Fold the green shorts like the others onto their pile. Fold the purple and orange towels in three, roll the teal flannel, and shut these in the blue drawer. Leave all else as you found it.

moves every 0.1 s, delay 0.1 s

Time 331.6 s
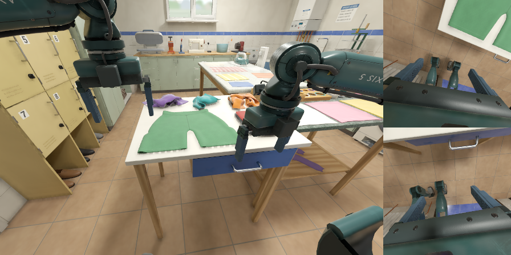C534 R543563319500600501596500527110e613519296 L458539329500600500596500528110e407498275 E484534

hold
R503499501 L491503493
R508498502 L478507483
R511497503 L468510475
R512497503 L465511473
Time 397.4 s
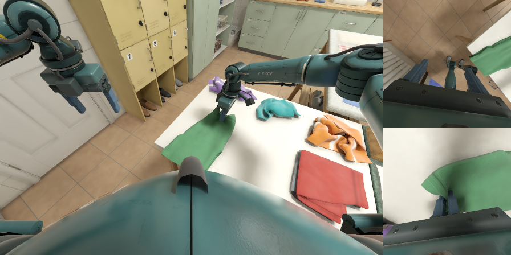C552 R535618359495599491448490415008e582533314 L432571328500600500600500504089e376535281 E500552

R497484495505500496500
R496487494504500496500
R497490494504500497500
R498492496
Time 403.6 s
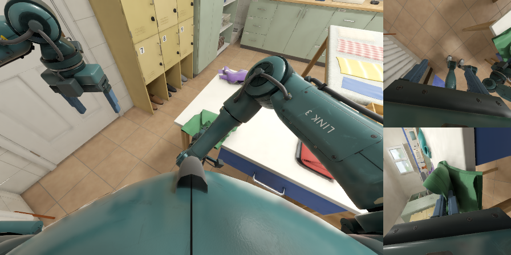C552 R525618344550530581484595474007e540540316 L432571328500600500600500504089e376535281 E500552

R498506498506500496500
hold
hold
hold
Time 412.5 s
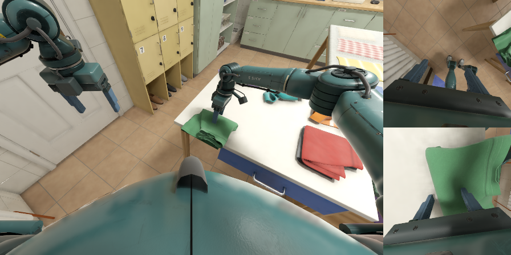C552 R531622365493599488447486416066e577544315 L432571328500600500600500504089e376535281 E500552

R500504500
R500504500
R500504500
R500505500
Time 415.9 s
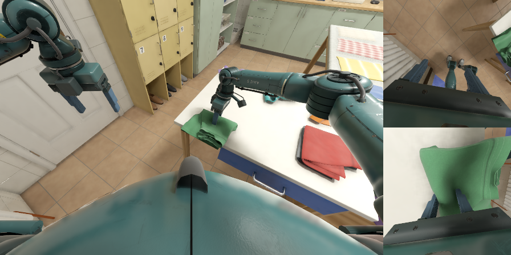C552 R529625363490598485448482416037e576547314 L432571328500600500600500504089e376535281 E500552

hold
hold
hold
hold
R499503497499500500490
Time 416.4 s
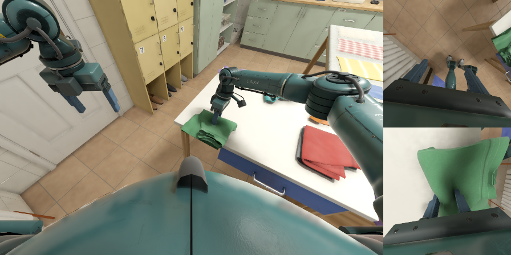C552 R529625362489598483449480417037e576547314 L432571328500600500600500504089e376535281 E500552

R498502495497500501500
R497502494496500502500
R498503496
hold
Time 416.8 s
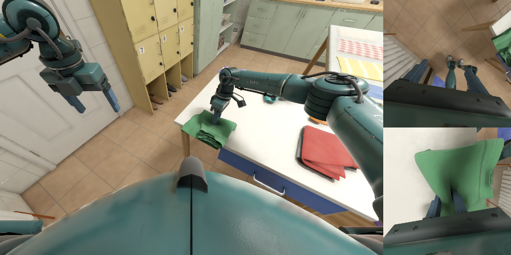C552 R528625361487597480449476418028e576548314 L432571328500600500600500504089e376535281 E500552

R500502498
hold
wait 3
R500502499499500500490
R499502497498500500490
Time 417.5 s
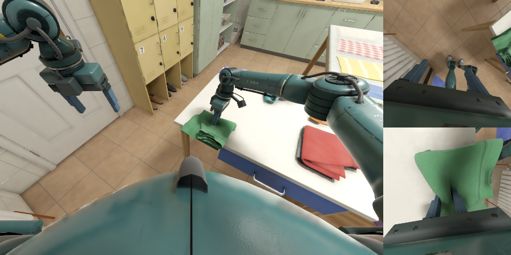C552 R528625360487597480449476418028e576548314 L432571328500600500600500504089e376535281 E500552

R498502496498500500490
R499503497499500500490
R499503498500500500490
R500503499500500500492
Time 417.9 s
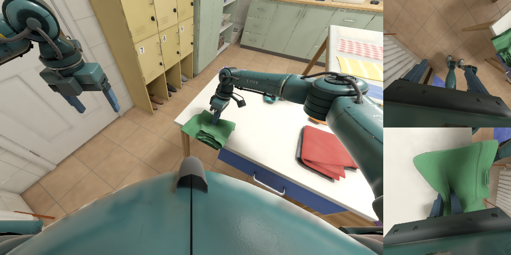C552 R527624360486596478449474418017e576548314 L432571328500600500600500504089e376535282 E500552

R500504500500500500492
R501504500500500500493
R501504499500500499493
R501505500500500499493
R501505500
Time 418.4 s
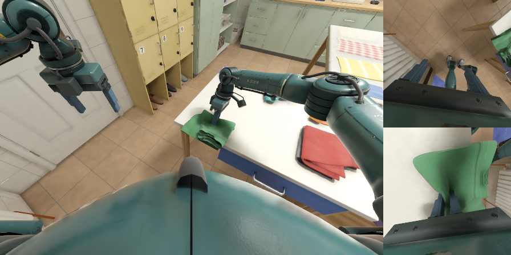C552 R527624360486596478449473418014e576548314 L432571328500600500600500504089e376535282 E500552

hold
R500500500500500500500
R501498500
R501495499
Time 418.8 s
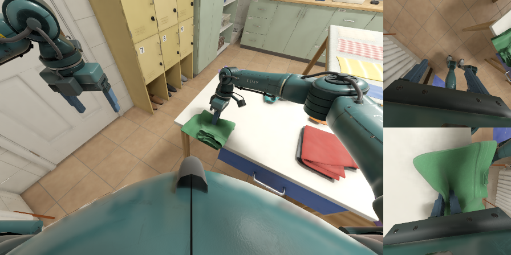C552 R527624360486596477449473418013e576548314 L432571328500600500600500504089e376535281 E500552

R502489498499500500500
R501482498
R499477498498500501500
R498475497
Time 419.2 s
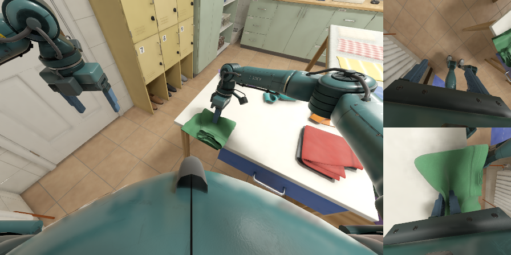C552 R527619359485596476449472418012e578545314 L432571328500600500600500504089e376535281 E500552

R498474496
R497475494
R496475492
R495475492
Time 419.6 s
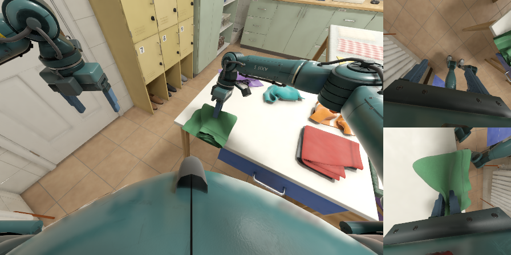C552 R526609357485596476449471419012e580540314 L432571328500600500600500504089e376535281 E500552

R496475494
R497475495
R499476497
R501475498501500499500
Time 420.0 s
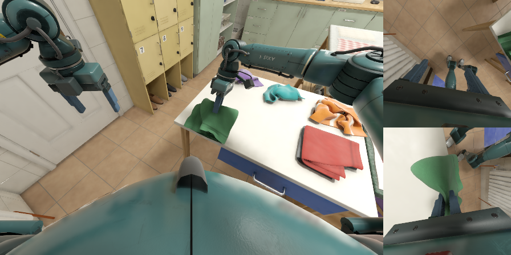C552 R525599354485596476449471419012e583535313 L432571328500600500600500504089e376535281 E500552

R503475499
R505475500501500499500
R507478501501500499500
R507481501502499499500
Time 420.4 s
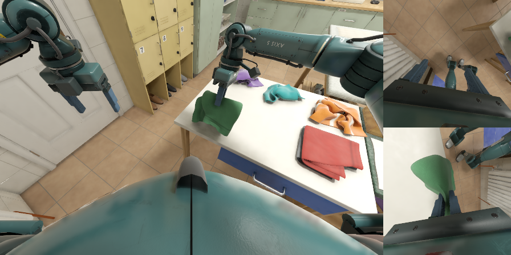C552 R526588354486596477449473418012e584530313 L432571328500600500600500504089e376535281 E500552

R506485501
R504489501501500499500
hold
hold
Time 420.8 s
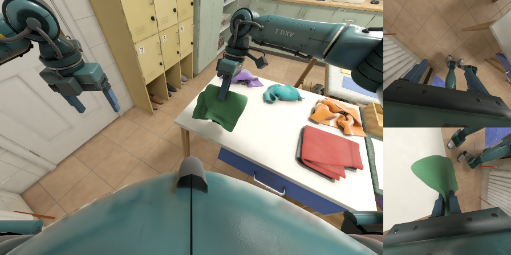C552 R528582354487597479449475418012e586527312 L432571328500600500600500504089e376535281 E500552

hold
hold
hold
hold
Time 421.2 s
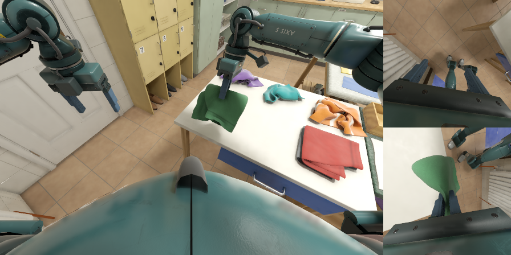C552 R528581354487597479449476418012e586527312 L432571328500600500600500504089e376535281 E500552

hold
hold
hold
hold
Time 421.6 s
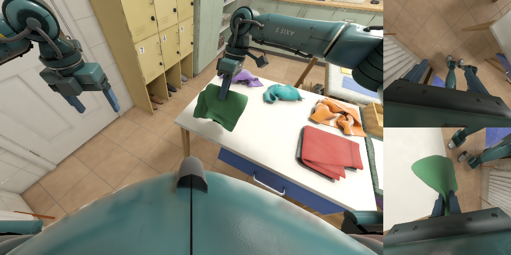C552 R528582354487597479449476418012e586527312 L432571328500600500600500504089e376535281 E500552

hold
hold
hold
hold
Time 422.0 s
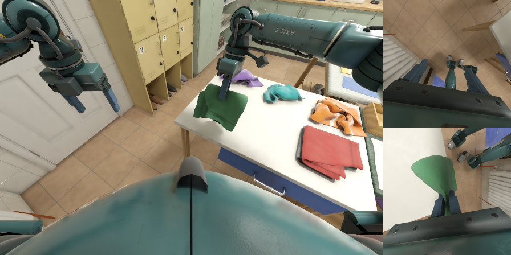C552 R528582354487597479449476418012e586527312 L432571328500600500600500504089e376535281 E500552

hold
hold
hold
hold
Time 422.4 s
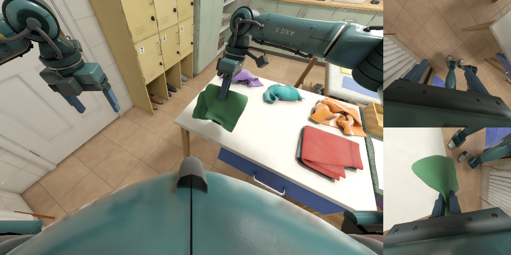C552 R528582354487597479449476418012e586527312 L432571328500600500600500504089e376535281 E500552

hold
hold
hold
hold
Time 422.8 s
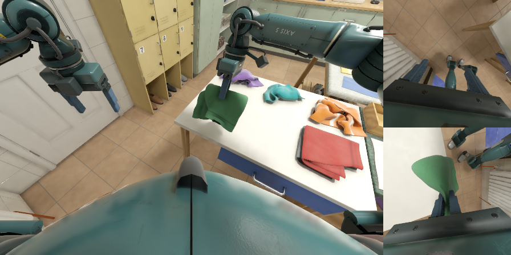C552 R528582354487597479449476418012e586527312 L432571328500600500600500504089e376535281 E500552

hold
hold
hold
hold
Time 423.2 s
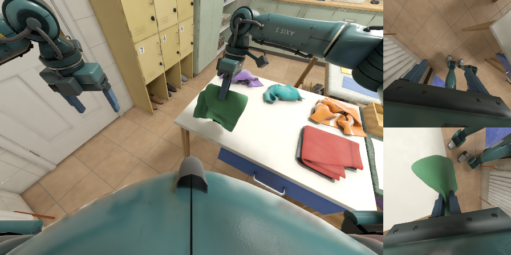C552 R528582354487597479449476418012e586527312 L432571328500600500600500504089e376535281 E500552

hold
hold
hold
hold
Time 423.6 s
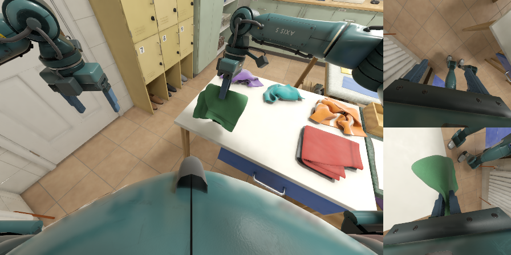C552 R528582354487597479449476418012e586527312 L432571328500600500600500504089e376535281 E500552

hold
hold
hold
hold
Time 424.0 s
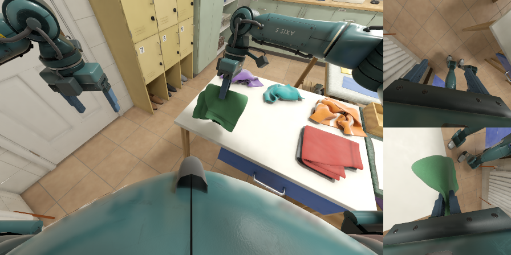C552 R528582354487597479449476418012e586527312 L432571328500600500600500504089e376535281 E500552

hold
hold
R506498499500498500500
R514497498500495500500
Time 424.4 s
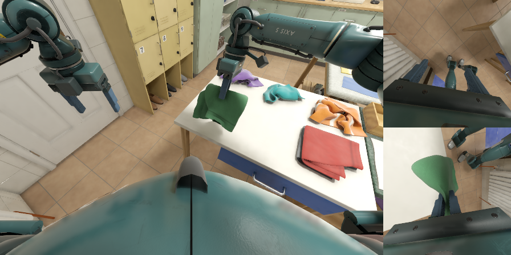C552 R528582354487597479449476418012e586527312 L432571328500600500600500504089e376535281 E500552

R523495497500491500500
R530494496499489500500
R536493495499487500500e520496489
R540493494500485501500e522493487
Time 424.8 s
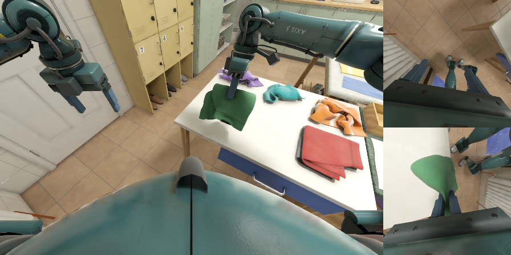C552 R537580353490597478458476412012e591526309 L432571328500600500600500504089e376535281 E500552

R541493493500484501500e522494486
R541493492500485500500e522498485
R541494491500485500500
R541495491499485500500
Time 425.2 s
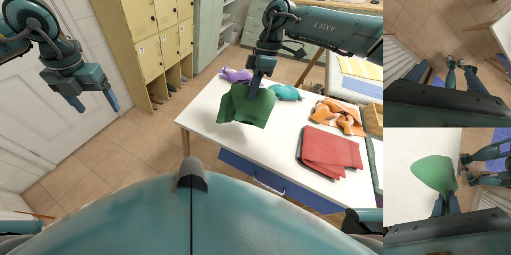C552 R554577350494597476478476406012e600524303 L432571328500600500600500504089e376535281 E500552

R541495491499484500500
R540495490500484500500
R540496488500485500500
R540497487500485500500
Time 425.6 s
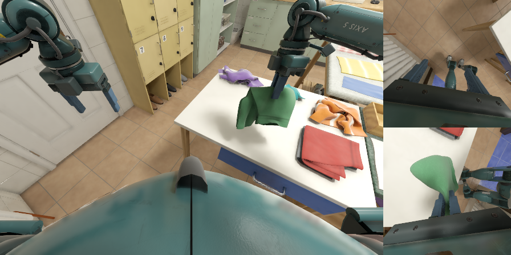C552 R571575346499597475500475403011e609524296 L432571328500600500600500504089e376535281 E500552

R540498487500485499500
R540498486500485499500
R540499484500485500500
R539500483500486501500e518500474
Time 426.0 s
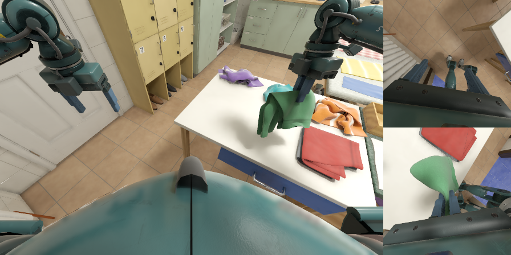C552 R587574341505597476520475405011e617525288 L432571328500600500600500504089e376535281 E500552

R539500483500487501500
R539500484501487500500
R539500483501487500500
R539500482501487500500
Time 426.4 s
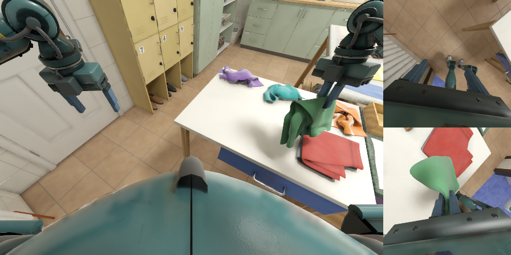C552 R604574334509597478538476411011e625526276 L432570328500600500600500504089e376535281 E500552

R540500482500487500500
R540501482500487500500
R540501482501487501500
R540501481501487501500
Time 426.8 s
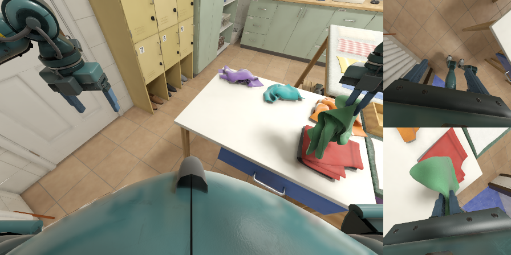C552 R620574326512597481554477419011e630529265 L432570328500600500600500504089e376535281 E500552

R540502480501487500500
R540503480501487500500
R540503479501487500500
R540503479501487500500
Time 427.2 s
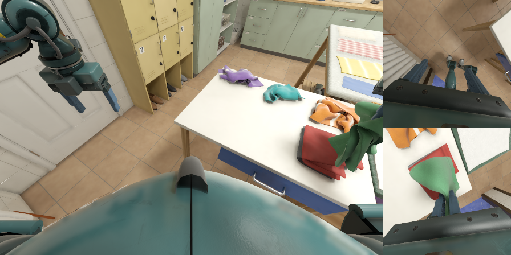C552 R637575318515598485569479430011e633531253 L432570328500600500600500504089e376535281 E500552

R537503480500487500500
R532503482500489500500
R525503486501491500500
R518502489501494500500
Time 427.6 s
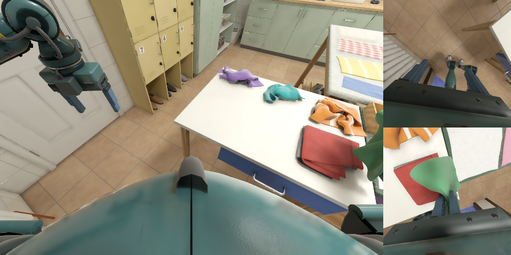C552 R652577309516598488580480443011e634534243 L432570328500600500600500504089e376535281 E500552

R510501494500497500500
hold
hold
hold
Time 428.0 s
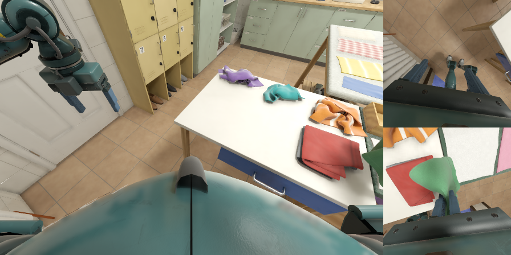C552 R657577306517598489583480448011e634535240 L432570328500600500600500504089e376535281 E500552

hold
hold
hold
hold
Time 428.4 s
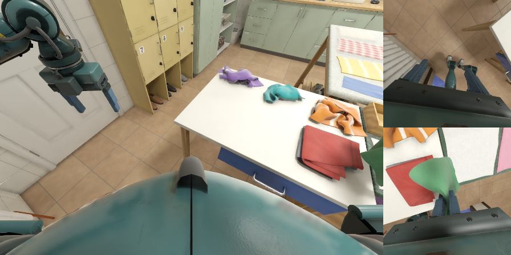C552 R657577306517598489583480448011e634535240 L432570328500600500600500504089e376535281 E500552

hold
hold
hold
hold
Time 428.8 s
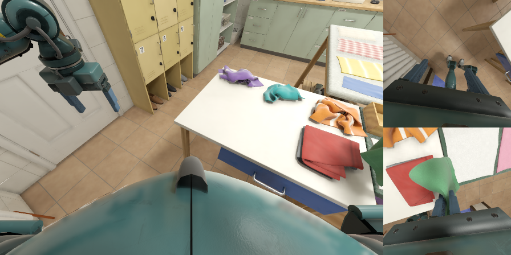C552 R657577306517598489583480448011e634535240 L432570328500600500600500504089e376535281 E500552

hold
hold
hold
hold
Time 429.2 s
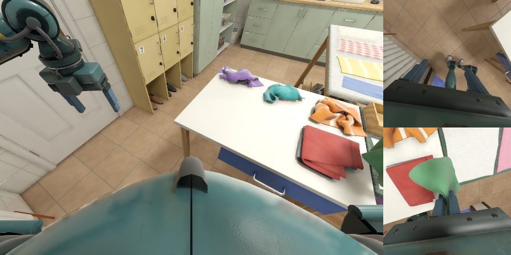C552 R657577306517598489583480448011e634535241 L432570328500600500600500504089e376535281 E500552

hold
hold
hold
hold
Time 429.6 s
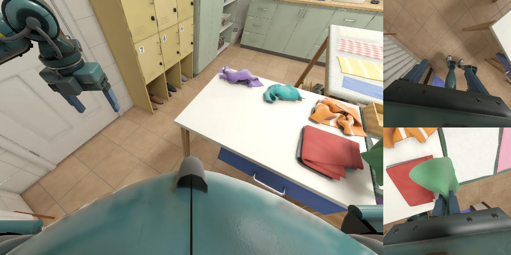C552 R657577306517598489583480448011e634535241 L432570328500600500600500504089e376535281 E500552

hold
hold
R500503501500499500500
R499507501
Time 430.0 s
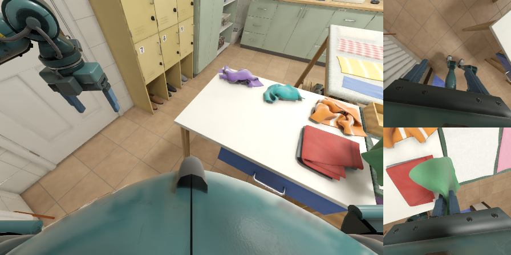C552 R657577306517598489583480448011e634535241 L432570328500600500600500504089e376535281 E500552

R498512502
R496514503
R494514504500500499500
R492512505500499498500
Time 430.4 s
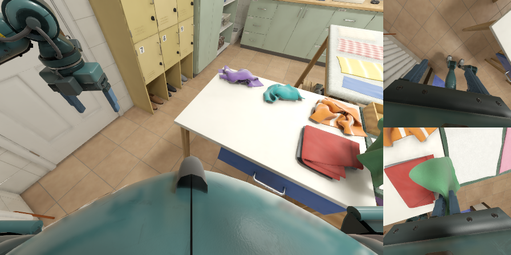C552 R656582307517598489583480448011e634535241 L432570328500600500600500504089e376535281 E500552

R489510507498499497500
R486508509498500496500
R484507510497500496500
R483507510497500496500
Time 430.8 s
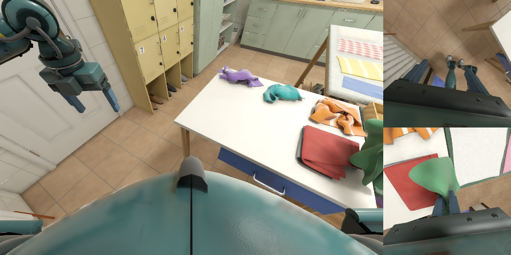C552 R652586310521597488582476449011e634534243 L432570328500600500600500504089e376535281 E500552

R484508509497500496500
R485509509497500496500
R486509508497500495500
R487509509497500495500
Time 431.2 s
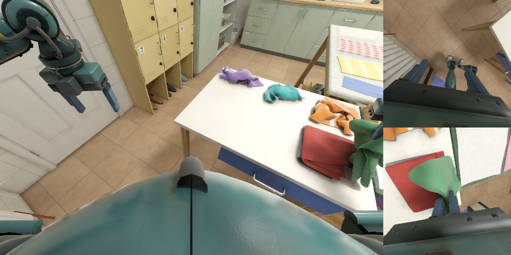C552 R645590314526595483581469450011e633534249 L432570328500600500600500504089e376535281 E500552

R487510508497499495500e497496516
R487511508497500496500
R488511508498500496500
R489510507498500496500
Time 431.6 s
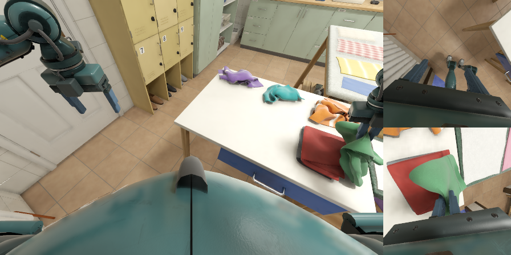C552 R640595318533592480579461452011e632534256 L432572328500600500600500504089e376535281 E500552

R491507505498500497500
R494505503499500498500
hold
hold
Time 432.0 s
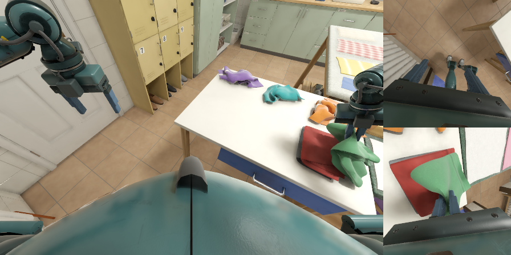C552 R636598320537590477577457452011e631535261 L432572328500600500600500504089e376535281 E500552

R500500500
hold
R500500500499500499500
R498501501
R497503502499500499500
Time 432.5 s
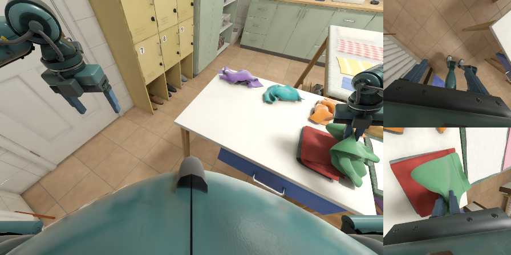C552 R636599320537590477577457452011e631535261 L432572328500600500600500504089e376535281 E500552

R495505504499500498500
R493506505498500497500
R492508506498500497500
R491509506498500497500e495497515 Le500500501
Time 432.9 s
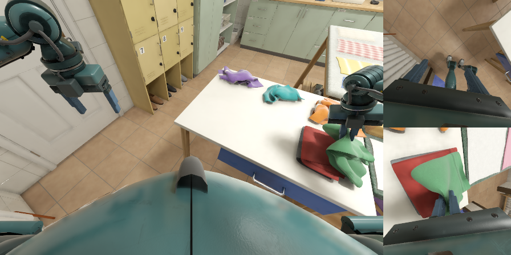C552 R634601321539589476575454453011e630535265 L432572328500600500600500504089e376535281 E500552

R491509506498500497500
R491508507498500497500
R491510506498500497500
R491510506498500497500
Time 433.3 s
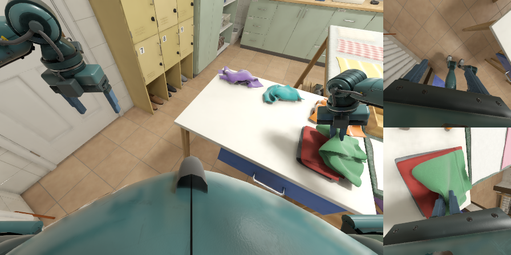C552 R630604324543586473573449454011e628535271 L432572328500600500600500504089e376535281 E500552

R491510506498500497500
R491510506
R491509505499500498500
R492508505499500498500
